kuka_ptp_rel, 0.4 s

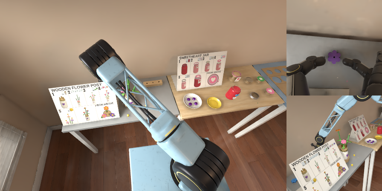R joints -40 67 -15 78 7 22 116, 815 386 29, 30 -3 -95, 6 -100 5, 47, tips 0 -36 158, 30 125 157, 0 34 161, -30 122 160. Torso joints 660. Base. Camera 12 194 981, 57 -8 -82, -13 -99 0

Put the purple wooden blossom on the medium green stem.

PTP_REL {A1 0.31, A2 0.70, A3 0.10, A4 -0.59, A5 0.07, A6 -0.16, A7 -0.16}
GRIP(47.6)
